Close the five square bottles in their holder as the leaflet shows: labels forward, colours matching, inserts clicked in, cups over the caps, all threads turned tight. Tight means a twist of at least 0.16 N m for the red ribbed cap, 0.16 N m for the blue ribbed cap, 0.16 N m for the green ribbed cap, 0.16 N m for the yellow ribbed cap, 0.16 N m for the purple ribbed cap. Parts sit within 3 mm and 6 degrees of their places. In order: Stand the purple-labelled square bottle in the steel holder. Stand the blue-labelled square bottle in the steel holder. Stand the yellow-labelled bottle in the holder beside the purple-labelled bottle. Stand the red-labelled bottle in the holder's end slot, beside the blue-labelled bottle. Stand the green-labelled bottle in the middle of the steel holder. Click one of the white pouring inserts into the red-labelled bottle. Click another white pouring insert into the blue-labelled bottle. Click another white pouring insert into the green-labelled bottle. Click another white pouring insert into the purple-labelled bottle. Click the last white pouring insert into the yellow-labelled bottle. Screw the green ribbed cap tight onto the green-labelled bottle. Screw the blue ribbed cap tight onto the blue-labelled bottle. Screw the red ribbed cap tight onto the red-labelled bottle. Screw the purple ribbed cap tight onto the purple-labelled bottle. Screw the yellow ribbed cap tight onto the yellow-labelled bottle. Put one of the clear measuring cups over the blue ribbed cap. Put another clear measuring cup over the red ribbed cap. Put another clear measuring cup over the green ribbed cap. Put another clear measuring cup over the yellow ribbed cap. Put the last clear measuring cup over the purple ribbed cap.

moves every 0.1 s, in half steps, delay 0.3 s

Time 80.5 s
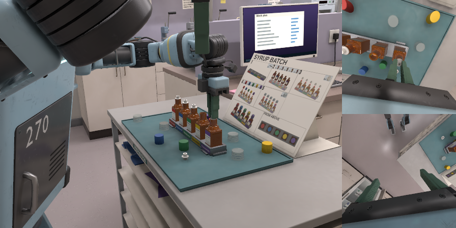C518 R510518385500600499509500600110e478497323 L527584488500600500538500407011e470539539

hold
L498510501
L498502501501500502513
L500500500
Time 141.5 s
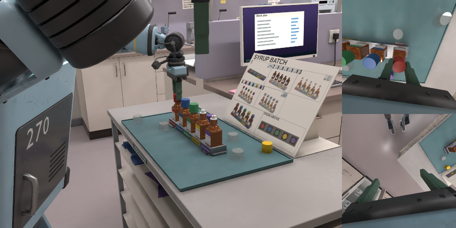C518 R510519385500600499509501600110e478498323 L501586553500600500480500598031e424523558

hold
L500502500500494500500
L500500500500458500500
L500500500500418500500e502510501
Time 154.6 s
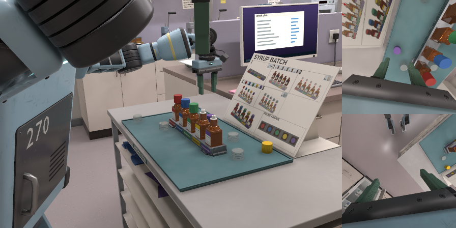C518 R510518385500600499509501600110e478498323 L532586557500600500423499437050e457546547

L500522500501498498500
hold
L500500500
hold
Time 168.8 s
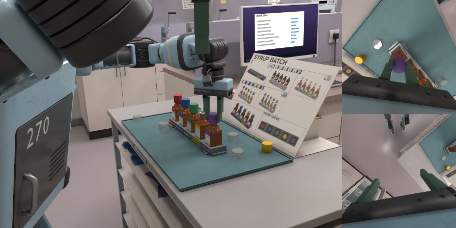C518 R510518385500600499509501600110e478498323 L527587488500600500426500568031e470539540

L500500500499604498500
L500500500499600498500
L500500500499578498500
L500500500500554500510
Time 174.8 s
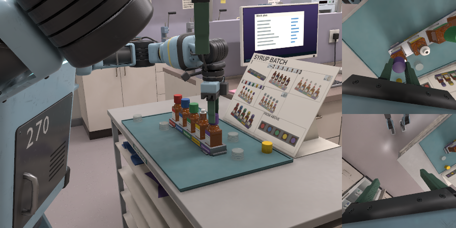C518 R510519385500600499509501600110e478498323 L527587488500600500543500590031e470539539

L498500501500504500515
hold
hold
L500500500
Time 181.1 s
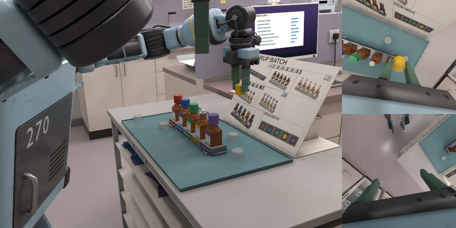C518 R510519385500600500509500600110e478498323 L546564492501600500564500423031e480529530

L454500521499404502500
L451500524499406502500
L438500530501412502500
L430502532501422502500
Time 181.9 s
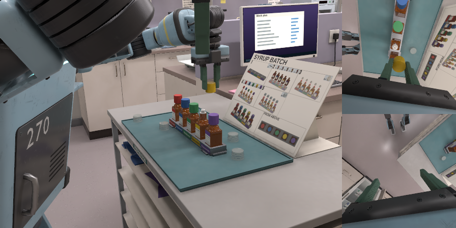C518 R510519385500600500509500600110e478498323 L523564503500600500590499543031e461531546

hold
hold
hold
L500516500
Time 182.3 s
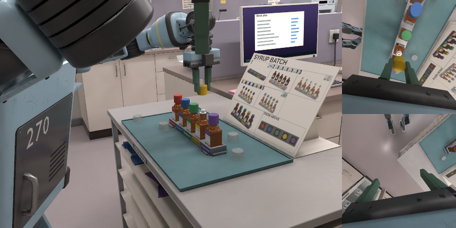C518 R510519385500600499509500600110e478498323 L521567504500600500588500547031e459531547

L502538499
L502562499
L500572500e491512505
L500560500
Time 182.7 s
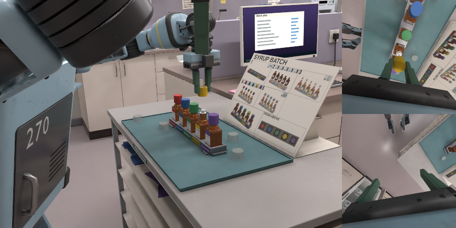C518 R510519385500600499509501600110e478498323 L521570504500600500588500547031e459532547

L500538500
L500526500
L500520500
L499512498
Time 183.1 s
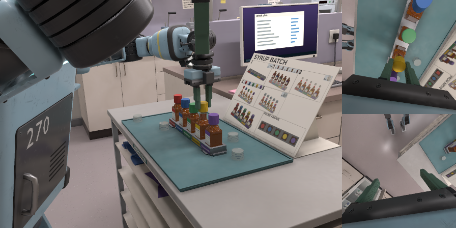C518 R510519385500600499509501600110e478498323 L521583504500600500588500547031e457535548

hold
hold
L500506500500500500500
L500506500500508500500
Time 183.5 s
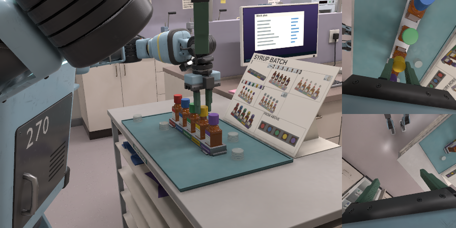C518 R510519385500600499509500600110e478498323 L521585504500600500588500547031e457535548

L500506500500546500500
L500506500500586500500
L500506500502608499500
L500506500501612498500
L500506500499614498500e498496501
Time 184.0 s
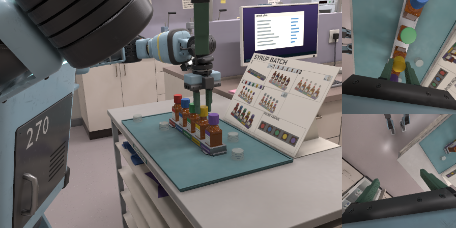C518 R510519385500600499509500600110e478498323 L521585504500600500597500526031e457536548

L500506500500614500500
L502506499500612500500
L500506500499612498500
L500506500499614498500
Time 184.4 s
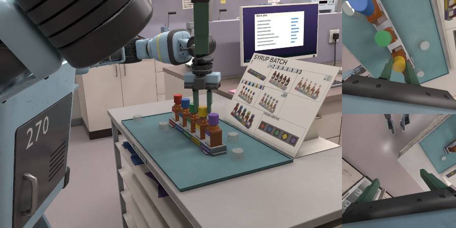C518 R510518385500600499509500600110e478498323 L521585504500600500585500447031e457535548

L502506499499614498500
L502506499499612498500e498496501
L502506499499612498500
L502506499499614498500
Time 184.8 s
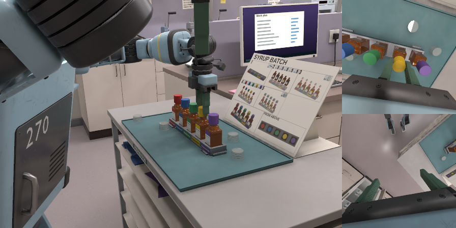C518 R510519385500600499509501600110e478498323 L521585504499600500518500402031e458536548

L502506499499614498500
L499506498499614498500
L499506498498612499500
L501506498498612499500e497496503
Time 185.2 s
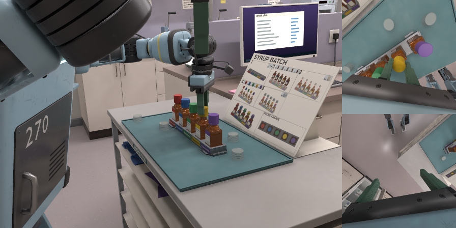C518 R510519385500600499509501600110e478498323 L521585504499600501440500420031e458535548

L501506498498614501500
L499506498500614500500
L499506498499614498500
L499506498498614501500
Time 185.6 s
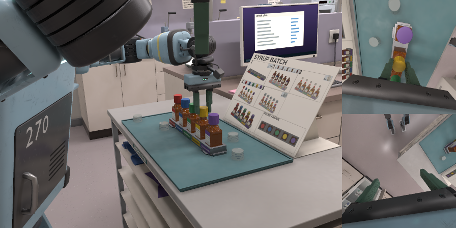C518 R510519385500600499509500600110e478498323 L521585504500600501401500490031e458535548

L499506498498612501500
L499506498500612500500
L499506498500614500500e500494500
L499506498500614500500
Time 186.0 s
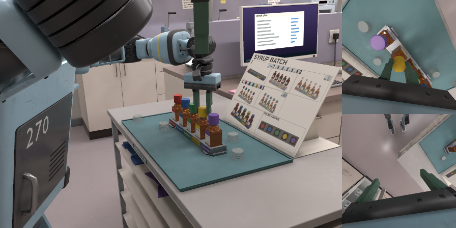C518 R510518385500600499509500600110e478498323 L521585504500600500425500567031e457536548

L500506500500608500500
L500506500500586500500
L500506500500560500510
L500506500500532500509
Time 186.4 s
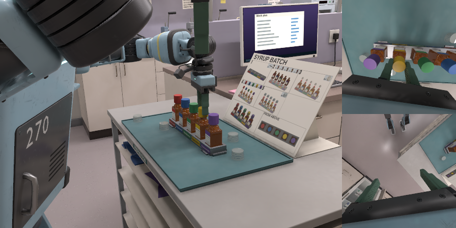C518 R510519385500600499509501600110e478498323 L521585504500600500498500600031e457535548

L500502500
hold
L500498500500494500500
L500500500500458500500
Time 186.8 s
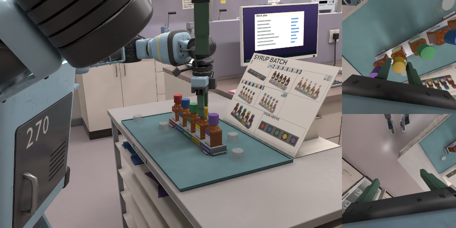C518 R510519385500600499509501600110e478498323 L521586504500600500535500594040e457535548

L500500500500418500500
L500502500498400501500
L500502500498396501500
L500500500500396500500e502494499
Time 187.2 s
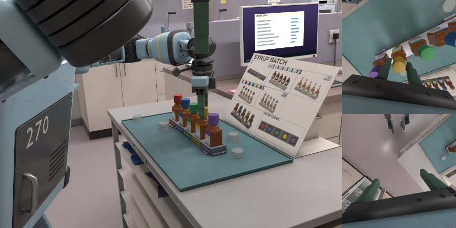C518 R510518385500600499509501600110e478498323 L521586504500600500514500599040e457535548

L500500500500396500500
L500500500498396501500
L500500500498396501500
L500500500500396500500
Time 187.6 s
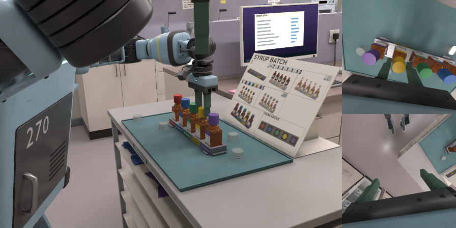C518 R510519385500600499509501600110e478498323 L521586504500600500441500581040e457535548

L500500500500396500500
L500500500498396501500
L500500500498396501500e500496500
L500502500501396502500
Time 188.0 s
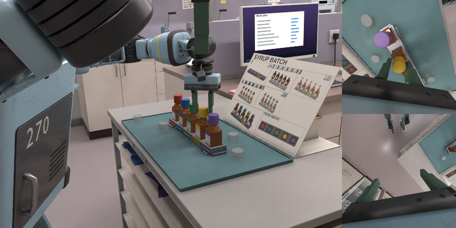C518 R510518385500600499509501600110e478498323 L521586504500600500401500517040e457536548

L500500500500398500500
L500502500500398500500
L500500500500396500500
L500500500498396501500
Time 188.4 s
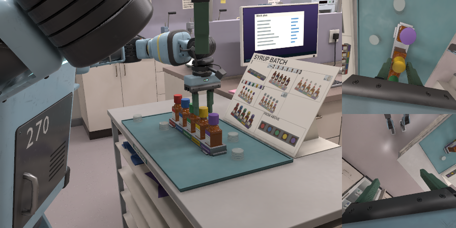C518 R510518385500600499509501600110e478498323 L521586504500600500418500443040e457536548

L500500500498400501500e500494500
L500500500500420500500
L500500500500446500500
L500502500500474500500
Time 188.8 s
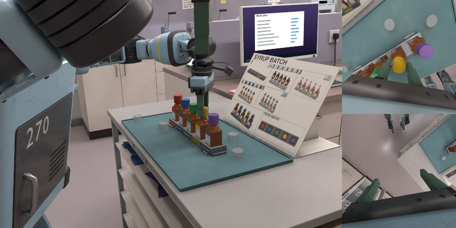C518 R510519385500600499509501600110e478498323 L521586504500600500480500402040e457536548

L500500500500492500500
hold
L500500500500500500480
hold
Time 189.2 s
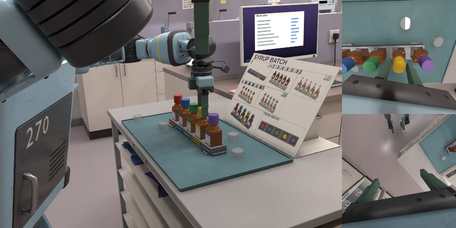C518 R510519385500600499509501600110e478498323 L521586504500600500514500401040e457535548

hold
hold
hold
hold
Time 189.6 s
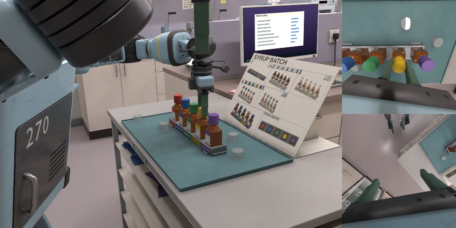C518 R510519385500600499509501600110e478498323 L521586504500600500514500401031e457535548

L500500500500544500500
L500500500500586500500
L500500500500602500500
L499500498502604499500
L499500498502604499500
L502500499500604500500
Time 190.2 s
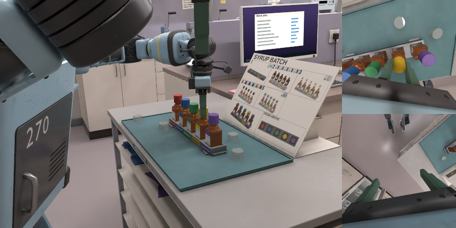C518 R510519385500600499509501600110e478498323 L521586504500600500474500403031e457536548

L502502499500604500500e500494500
L500500500499604498500
L500500500499604498500
L502500499499604498500
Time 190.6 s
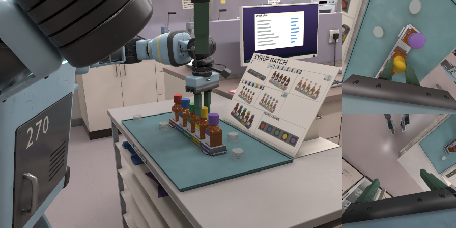C518 R510519385500600499509501600110e478498323 L521586504499600500414499449031e458536548

L502500499500604500500
L502500499499604498500
L502500499499604498500
L501500498499604498500e497494503
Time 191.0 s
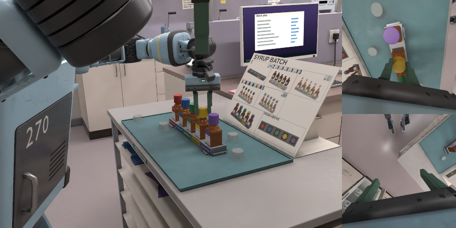C518 R510519385500600499509501600110e478498323 L521586504500600500403500524031e457536548

L501500498499604498500
L501500498499604498500
L502500499498604499500
L502500499498600499500
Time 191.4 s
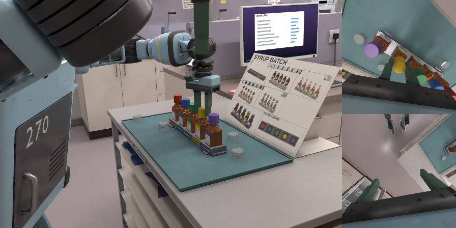C518 R510519385500600499509501600110e478498323 L521587504500600501447499585031e457535548

L499500498499578498500
L499500498499554498510
L501500498498528501500
L500502500498508501500
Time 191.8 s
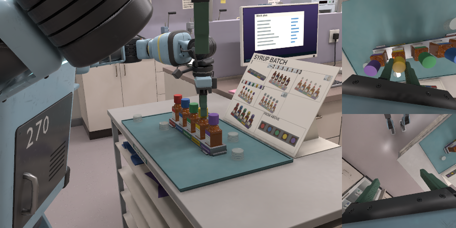C518 R510518385500600499509501600110e478498323 L521587504500600500518500598031e457536548

hold
L498500501500492500500
L500500500500456500500
L500500500500418500500e500494500
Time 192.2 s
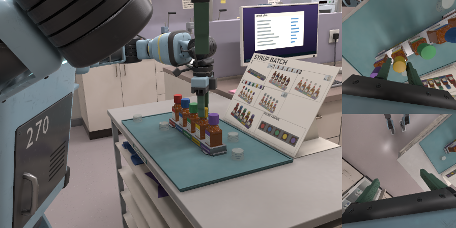C518 R510519385500600499509501600110e478498323 L521587504500600500535500594041e457536548

L500500500500400500500
L500498500500398500500
L500500500498396501500
L502500499498396501500
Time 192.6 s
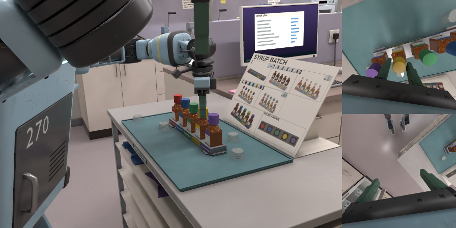C518 R510519385500600499509501600110e478498323 L521587504500600500495500600041e457535548

L500502500500396500500
L500500500500396500500
L500500500500396500500e500496500
L500500500500396500500
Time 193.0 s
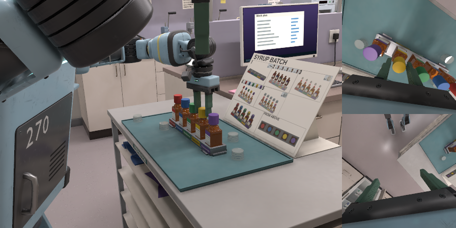C518 R510519385500600499509501600110e478498323 L521587504500600500427500568041e457536548

L500500500500396500500
L500502500498396501500
L500500500498396501500
L500498500500396500500
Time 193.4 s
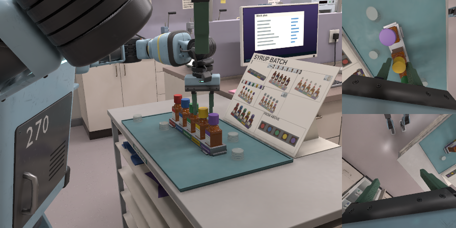C518 R510518385500600499509501600110e478498323 L521587504500600500400500498041e457536548

L500500500500396500500e502494499
L500500500500398500500
L500498500500398500500
L500500500500400500500
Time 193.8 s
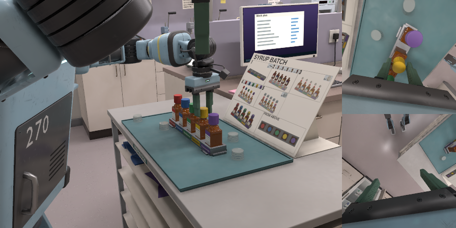C518 R510519385500600499509501600110e478498323 L521587504500600500430500428041e457536548

L500502500498420501500
L500500500498446501500
L500498500500472500500
L500500500
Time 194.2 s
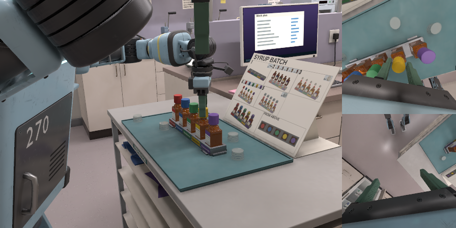C518 R510519385500600499509501600110e478498323 L521587504500600500496500400041e457536548

hold
L500500500500502500479
hold
hold
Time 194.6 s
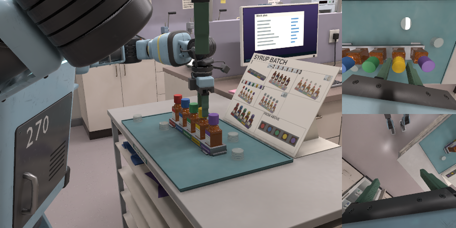C518 R510519385500600499509501600110e478498323 L521587504500600500514500401041e457536548

hold
L500500500500506500500
L500500500500542500500
L500500500500582500500
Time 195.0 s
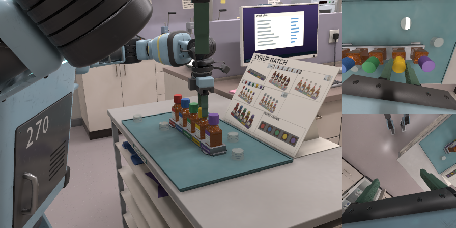C518 R510519385500600499509501600110e478498323 L521587504500600500514500401031e457536548

L500500500500600500500
L500500500500604500500e500494500
L500500500501604498500
L500500500501604498500
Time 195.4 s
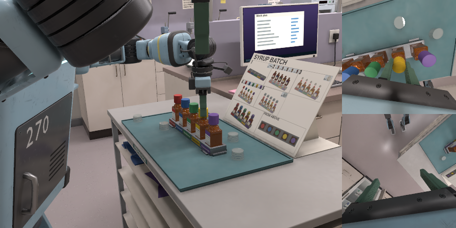C518 R510519385500600499509501600110e478498323 L521587504500600500474500403030e457536548

L500500500500604500500
L502500499500604500500
L502500499499604498500
L502500499499604498500
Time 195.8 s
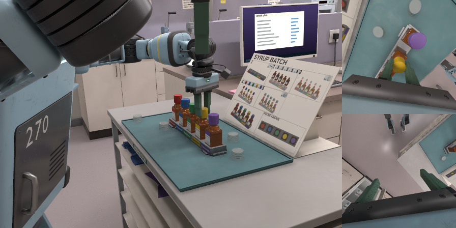C518 R510519385500600499509501600110e478498323 L520587504500600500414500449030e457536548

L500500500499604498500e499494502
L502500499499604498500
L502500499499604498500
L502500499499604498500
